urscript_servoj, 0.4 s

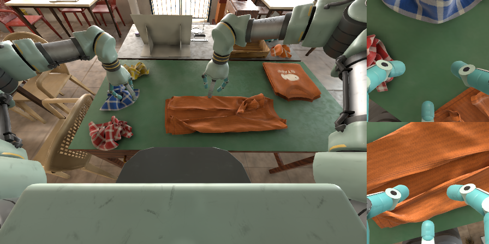R joints 108 26 -115 92 -99 86 -5, 534 -128 971, 0 -1 -100, -77 -64 0, 55, tips 0 -35 147, 31 18 147, -31 18 147. L joints 96 45 -102 93 -116 99 7, 534 282 939, 0 -1 -100, 99 -17 0, 65, tips 0 41 147, 35 -20 147, -35 -20 147. Torso joints 368. Base. Head 0 58. Camera 98 11 1387, 52 -1 -85, 0 -100 1
servoj([1.8858, 0.4574, -2.0156, 1.6090, -1.7295, 1.5027, -0.0887]) # right
rq_move(156) # right
set_thumb([0.000, -0.035, 0.147]) # right
set_index([0.031, 0.018, 0.147]) # right
set_middle([-0.031, 0.018, 0.147]) # right
servoj([1.6812, 0.7936, -1.7777, 1.6287, -2.0330, 1.7205, 0.1253]) # left
rq_move(138) # left
set_thumb([0.000, 0.041, 0.147]) # left
set_index([0.035, -0.020, 0.147]) # left
set_middle([-0.035, -0.020, 0.147]) # left
set_torso([0.368])
set_base([0.000, 0.000, 0.0000])
set_head([0.0000, 1.0124])

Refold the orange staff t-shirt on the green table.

servoj([1.8845, 0.4446, -2.0147, 1.6001, -1.7279, 1.5065, -0.0866]) # right
set_middle([-0.031, 0.017, 0.147]) # right
servoj([1.6774, 0.7993, -1.7782, 1.6204, -2.0297, 1.7159, 0.1131]) # left
rq_move(137) # left
set_index([0.036, -0.020, 0.147]) # left
set_middle([-0.036, -0.020, 0.147]) # left
set_base([-0.001, -0.002, 0.0000])
set_head([-0.0033, 1.0099])
